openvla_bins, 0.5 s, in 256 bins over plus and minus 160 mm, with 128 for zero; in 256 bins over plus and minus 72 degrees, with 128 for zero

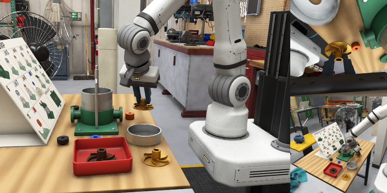R -5 9 876, 11 73 68, -96 -10 27, 21. Camera 319, 3 -97 -25

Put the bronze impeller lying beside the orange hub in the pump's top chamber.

107 48 109 127 150 134 0
